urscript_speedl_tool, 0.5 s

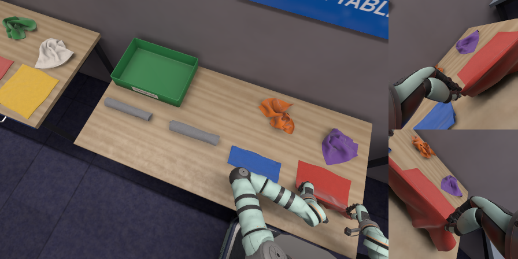R 693 1030 -9, 4 99 10, 37 -11 92, 0, tips 12 28 105, 17 39 104, 5 38 105. L 497 1029 80, 4 99 10, -38 11 -92, 0, tips 13 -35 104, 21 -42 105, 4 -34 103. Base. Camera 1122, 0 94 34, 100 0 0

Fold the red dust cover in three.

speedl(in_tool([0.001, -0.043, 0.030, -0.07, 0.00, 0.00]), a=5) # right
rq_move(255) # right
set_thumb([0.000, 0.000, 0.000]) # right
set_index([0.000, 0.000, 0.000]) # right
set_middle([0.000, 0.000, 0.000]) # right
speedl(in_tool([-0.001, 0.044, 0.028, 0.07, 0.00, 0.00]), a=5) # left
rq_move(253) # left
set_thumb([0.000, 0.000, 0.000]) # left
set_index([0.000, 0.000, 0.000]) # left
set_middle([0.000, 0.000, 0.000]) # left
set_base([0.000, 0.000, 0.000])
